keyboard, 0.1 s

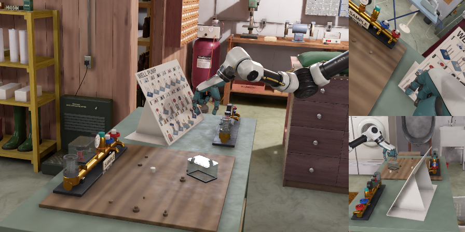R 132 434 1578, 0 100 0, -98 0 21, 33, tips 15 14 124, 15 80 126, 7 43 74, -10 40 66, -21 39 60. Base. Camera 1482, 1 28 96, 100 -4 0

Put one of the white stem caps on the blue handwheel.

> x1 B -4 6 2.5
